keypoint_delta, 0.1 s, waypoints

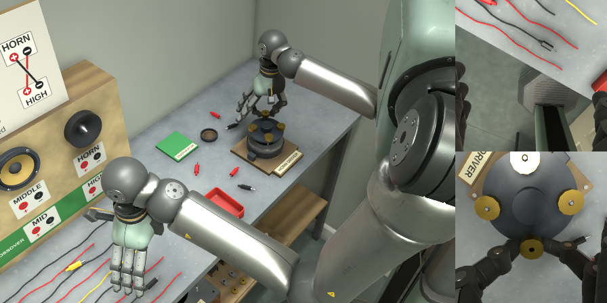R 125 880 1008, 0 100 1, -100 0 -8, 20, tips 0 -19 145, 23 83 144, 0 18 146, -23 77 145. L -160 800 477, 0 100 0, 25 0 97, 126, tips 0 76 145, 23 -74 147, 0 -74 147, -23 -74 147. Base. Camera 1001, 1 72 69, 100 -1 0

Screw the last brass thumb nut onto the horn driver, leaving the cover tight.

R499512500486500498516501501t500510496i500505496m500485494r500500500 L500500500501499501501499501 B500500500
